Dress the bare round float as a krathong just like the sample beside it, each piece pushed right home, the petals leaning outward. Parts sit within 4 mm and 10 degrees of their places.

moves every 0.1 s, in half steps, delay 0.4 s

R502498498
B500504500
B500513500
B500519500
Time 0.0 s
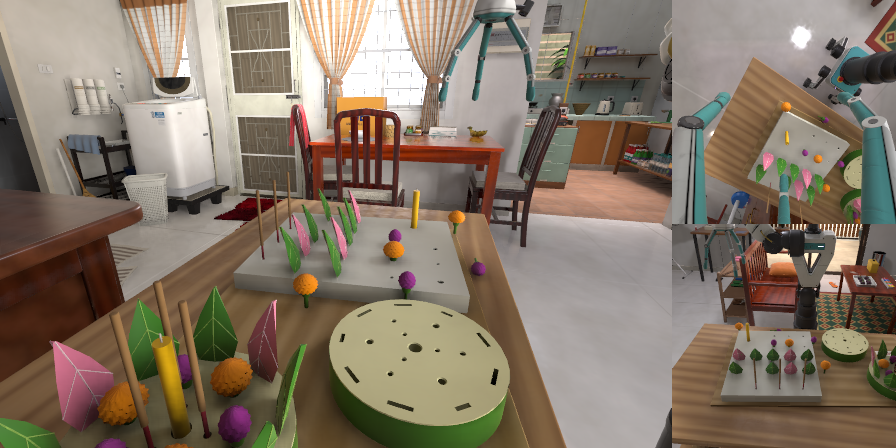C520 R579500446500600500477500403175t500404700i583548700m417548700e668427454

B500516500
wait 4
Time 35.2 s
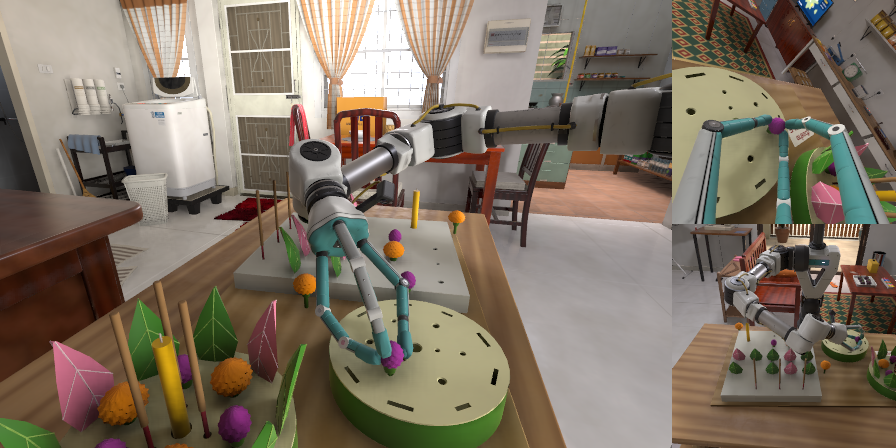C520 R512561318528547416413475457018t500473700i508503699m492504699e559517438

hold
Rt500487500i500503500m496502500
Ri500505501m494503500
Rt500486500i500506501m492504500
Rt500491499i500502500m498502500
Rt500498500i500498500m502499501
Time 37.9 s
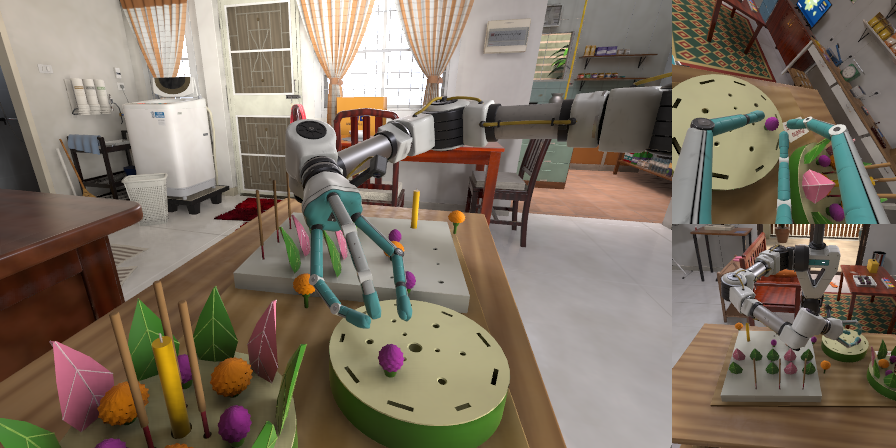C520 R510553325528547416413475457032t500461700i512507700m488507700e560513441

R535486560536458564500e532422524
R543490558538454564500
R546494556539452559500
R548496555540450555500
R548498553542448553500
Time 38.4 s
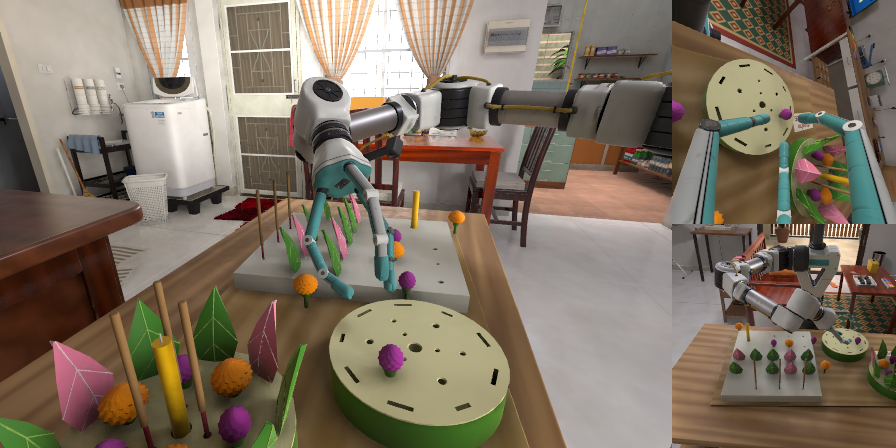C520 R511550337521566428432457441048t500469700i527515700m474515700e565501446

R548502551545444548500
R547508549546442545500
R545516548547444539500
R537528539544448534500
R529536531538456527500
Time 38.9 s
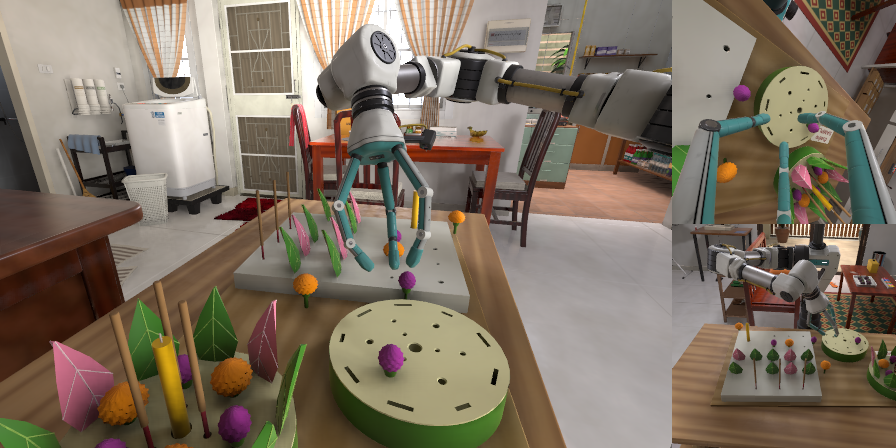C520 R519551350508588453476456413048t500469700i527515700m474515700e573487451

R518540517528468517500
R510536508519480510500
R506528501
R504520497
hold
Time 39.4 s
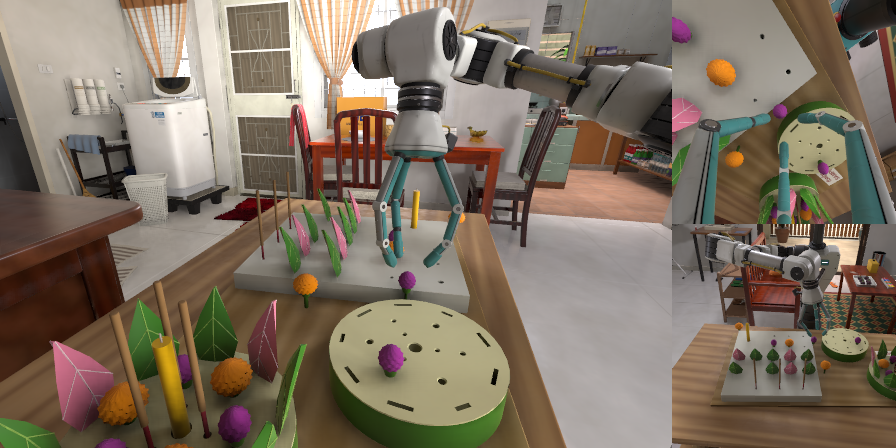C520 R526556362494598482521484403048t500469700i527515700m474515700e576479451

R502504498
R502500498
hold
hold
R501506496t500506500i495497500m504497500
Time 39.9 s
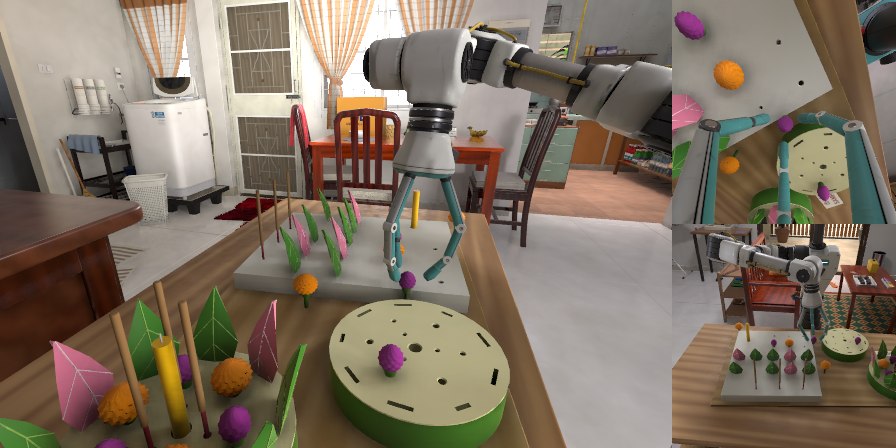C520 R527562363490599489530493405048t500469700i527515700m474515700e574479449

R503512495
R503516495t500506500i495497500m505497500
R503514495t500506500i495497500m505498500
Rt500506500i495497500m505498500
Rt500506500i495497500m505498500
R502500498t500506500i495497500m504497500
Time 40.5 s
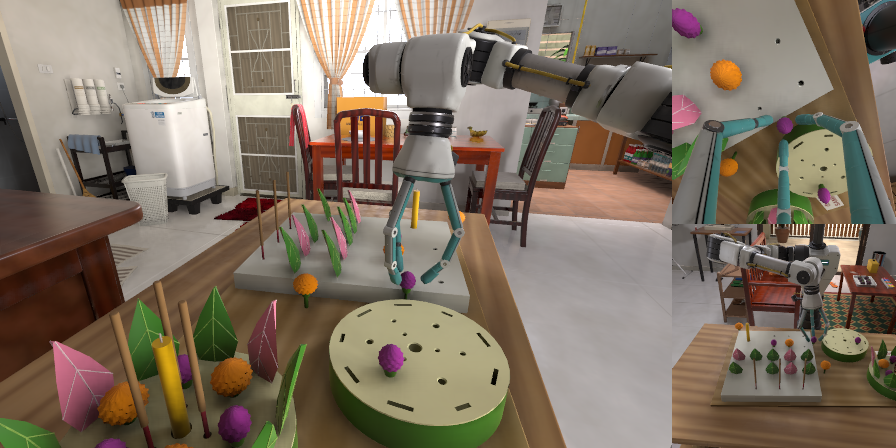C520 R527563363490599489529493405039t500475700i522513700m477513700e574479449

Rt500506500i495497500m504497500
Rt500506500i495497500m504497500
R502496498t500506498i492496497m507496498
R501484494t500517493i478487490m522487491e502492498
R499468488t500528487i465479481m535480481e500482492
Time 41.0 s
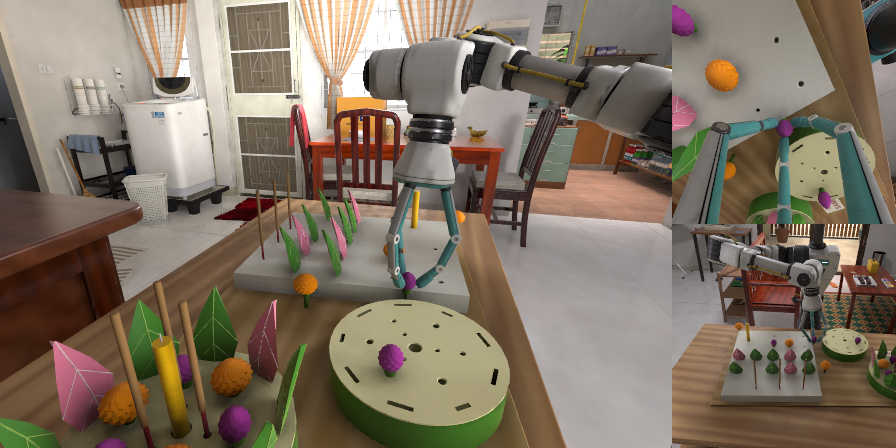C520 R527565363490599489529493405022t500484700i515509700m484509700e573480449

R495446477t500530486i462477478m540478478
R488430462502498500500
R475434432t500528488i462476479
R466450405500496500500
R465474399500496500500
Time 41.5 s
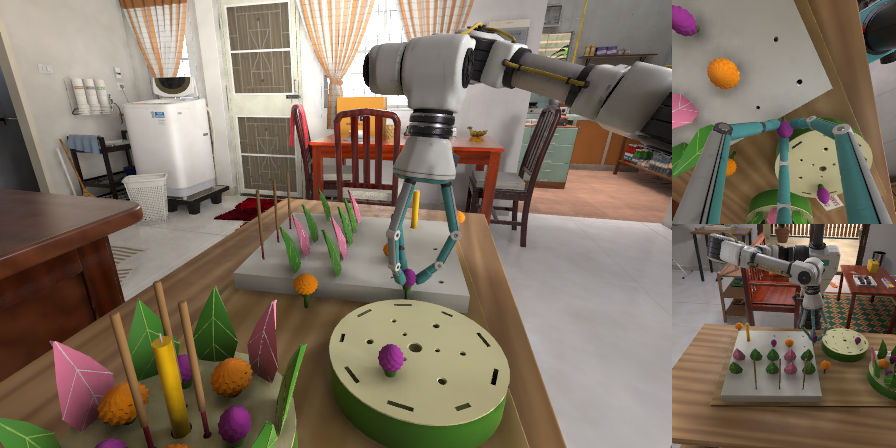C520 R527562362490599489529493405017t500487698i513509699m485509699e573479448

R469492410500496500500
R477506437
R485512460
R494512479
R498510488
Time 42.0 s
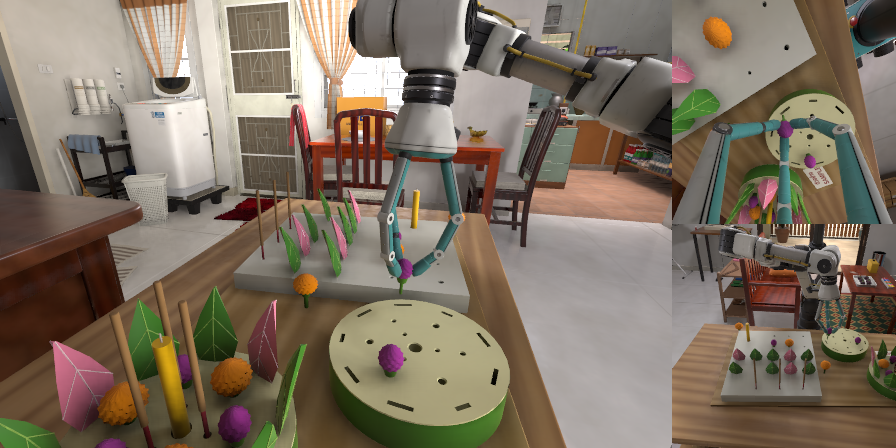C520 R522552347491599490531493405017t500488698i513509699m486509699e566473437

R501506494
hold
hold
hold
R502500502494500501500
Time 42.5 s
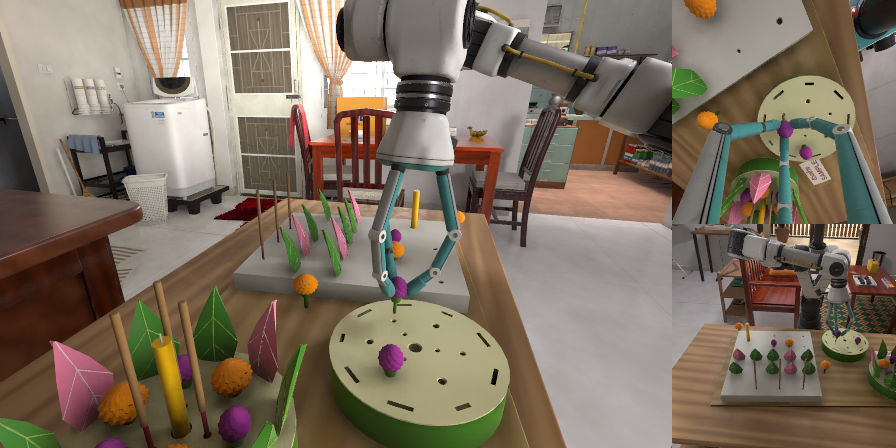C520 R519555341491599490532493406017t500488698i513509699m486509699e560473429

R501502504490500500500
R501504506486500501500
R499504506484500501500t500527489i462476478
R501504506484500501500
R501504504484500501500e518526537
R501506504488500501500
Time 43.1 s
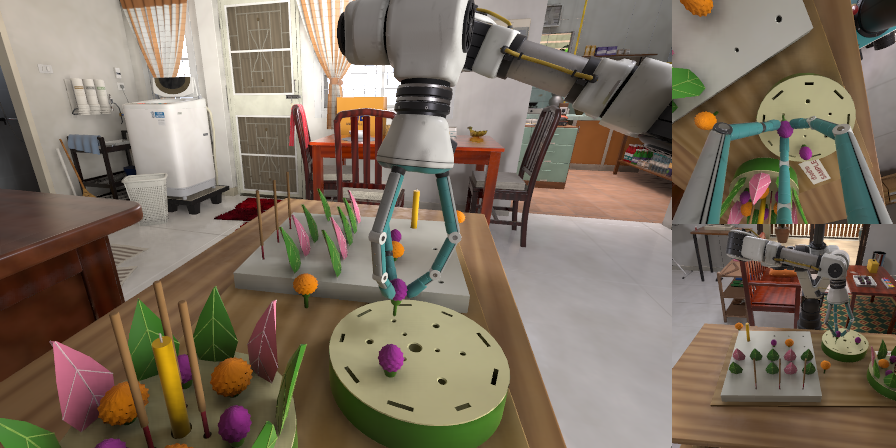C520 R519555341491599488532491406017t500488698i513509699m486509699e561474431

R502508500
R502514498
R501516496
R502522498
R502526498
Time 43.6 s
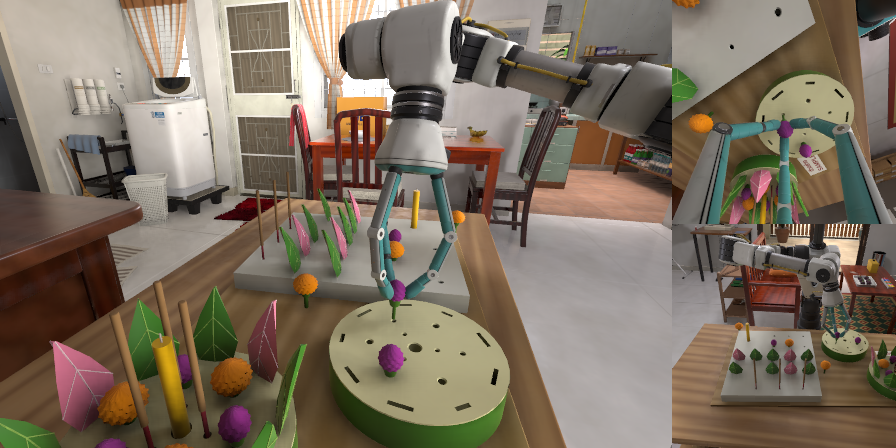C520 R519556342490597477532481407017t500488698i513509699m486509699e564479438

R502526498
R502522498
Rt500526489m540478478
hold
hold
